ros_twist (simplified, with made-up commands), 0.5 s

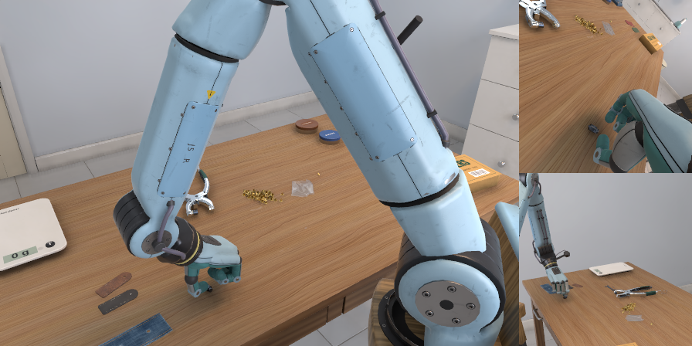R 598 -140 18, 0 0 -100, -55 -84 0, 10, tips 17 29 106, 18 66 107, 6 43 74, -10 40 66, -21 39 60. Camera 395 399 581, 18 -85 -50, -98 -21 0

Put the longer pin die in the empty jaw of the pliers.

twist: {linear: {x: 0.006, y: -0.004, z: -0.005}, angular: {x: 0.00, y: 0.00, z: -0.01}}
gripper: {position: 0.011}
thumb: {thumb_x: 0.000, thumb_y: 0.000, thumb_z: 0.000}
index: {index_x: 0.000, index_y: 0.000, index_z: 0.000}
middle: {middle_x: 0.000, middle_y: 0.000, middle_z: 0.000}
ring: {ring_x: 0.000, ring_y: 0.000, ring_z: 0.000}
little: {little_x: 0.000, little_y: 0.000, little_z: 0.000}
